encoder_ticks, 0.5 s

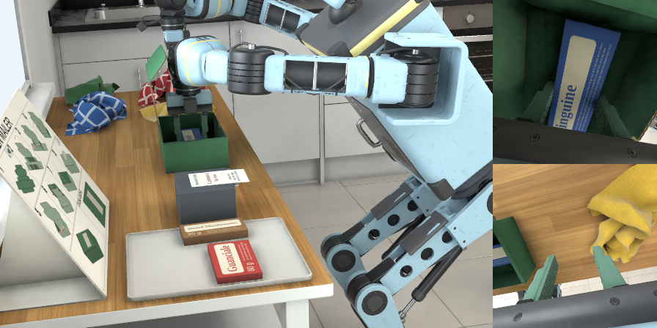R joints 151 60 -100 95 104 -99 37, 531 -368 161, 1 1 -100, -1 -100 -1, 50. L joints 131 -11 -95 64 97 -87 -16, 520 -126 36, 0 0 -100, -100 1 0, 55. Torso joints 256. Base. Camera 668 1635 570, -15 -93 -33, -98 18 -5
3767,2725,905,3135,3228,920,2467,50,3541,1927,965,2780,3153,1061,1867,55,256,0,0,2048

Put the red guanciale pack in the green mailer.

3765,2726,905,3135,3228,921,2466,50,3521,1926,951,2779,3140,1078,1867,67,257,0,0,2048
